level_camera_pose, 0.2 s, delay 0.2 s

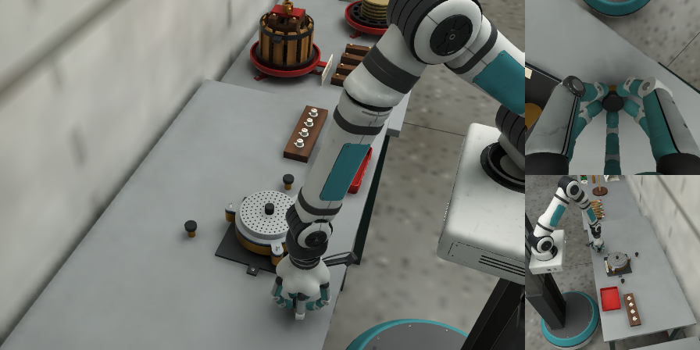R 93 970 626, 0 100 0, -65 0 -76, 29, tips 0 -22 146, 21 -7 146, 14 18 146, -13 18 145, -21 -6 146. Base. Camera 1010, 1 69 72, 100 -2 0
R523743407500600500435500424029t500500500i500500500m500500500r500500500l500500500 B500500500

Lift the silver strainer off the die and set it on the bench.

R523736407500600500434500425039t500495500i504499501m502503500r497504501l496498500
